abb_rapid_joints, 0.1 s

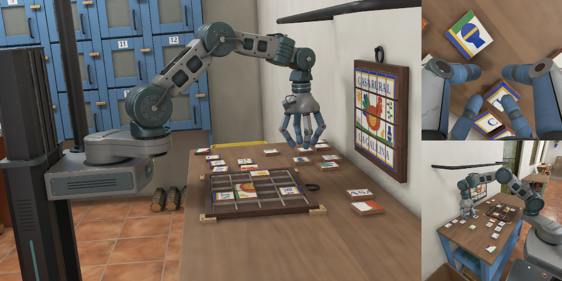R joints 31 -51 45 68 0 67 -74, 659 81 871, -1 0 -100, -7 100 0, 47, tips 0 -33 157, 32 0 157, 0 33 157, -33 0 157. Torso joints 539. Base. Camera 354 -1337 1224, 1 97 -22, 100 -3 -8
MoveAbsJ [31.1,-51.2,44.8,68.0,0.0,67.5,-73.8], vmax, fine, tool0;
g_MoveTo 46.6;
Set_thumb [0.0,-33.0,157.3];
Set_index [32.4,0.0,157.4];
Set_middle [0.0,32.7,157.3];
Set_ring [-32.5,0.0,157.3];
Set_torso [538.7];
Set_base [0.0,0.0,0.0];

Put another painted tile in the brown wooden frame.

MoveAbsJ [26.2,-48.5,48.7,64.1,-0.1,67.2,-71.5], vmax, fine, tool0;
g_MoveTo 46.9;
Set_thumb [0.0,-32.5,157.2];
Set_index [32.4,0.0,157.5];
Set_middle [0.0,32.4,157.3];
